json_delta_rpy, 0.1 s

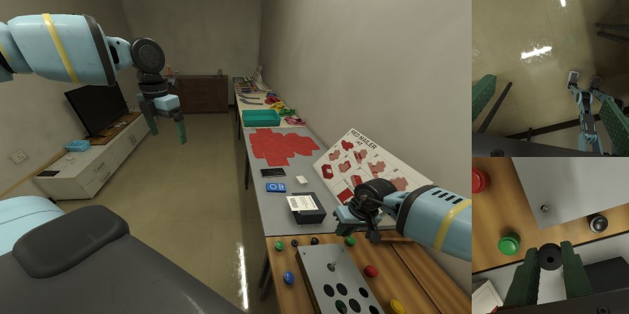R 558 -166 108, 1 1 -100, -44 90 0, 23. L 419 425 414, 0 0 -100, 0 -100 0, 110. Base. Camera 128 40 649, 72 37 -59, 45 -89 0

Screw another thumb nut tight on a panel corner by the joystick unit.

{"right": {"position": {"x": -13.5, "y": -5.2, "z": 3.1}, "rotation": {"roll": -0.1, "pitch": 0.0, "yaw": 1.7}, "grip": 0.17}}
